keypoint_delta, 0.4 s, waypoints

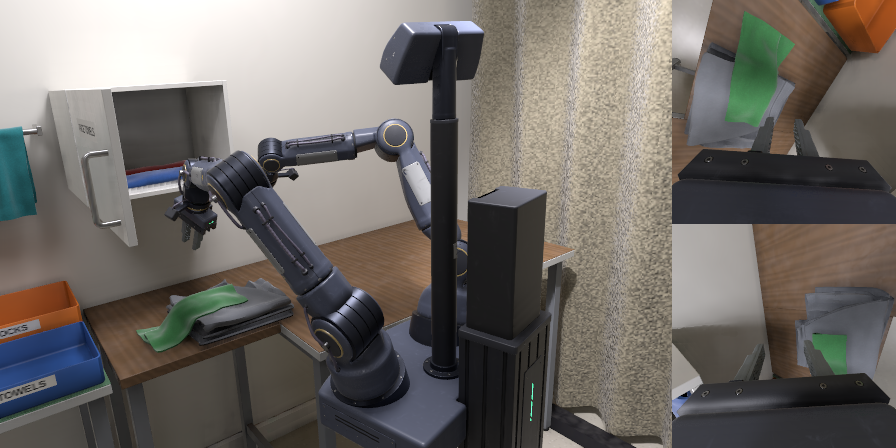R -258 368 1410, -37 79 49, 47 62 -63, 56. L -406 407 1293, -32 87 38, -76 -47 44, 28. Base. Camera 665, -2 28 96, 100 6 0

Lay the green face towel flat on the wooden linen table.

R500500500498498503502503497 L455548481518530454538506489 B500500500
